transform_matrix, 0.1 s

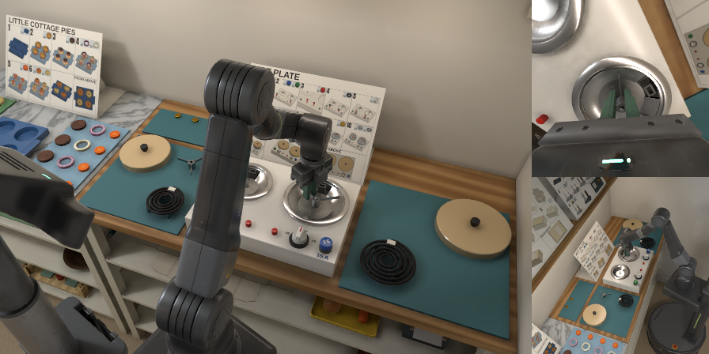R 556 57 81, 0 0 -100, 98 -22 0, 14. Base. Camera -202 -392 1019, 55 44 -71, 62 -79 -1
matrix: 0.221 0.975 -0.002 0.556 0.975 -0.221 -0.001 0.057 -0.001 -0.002 -1.000 0.081; gripper: 0.014
base: 0.000 0.000 0.000

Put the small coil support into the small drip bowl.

matrix: 0.221 0.975 0.000 0.556 0.975 -0.221 0.000 0.057 0.000 0.000 -1.000 0.106
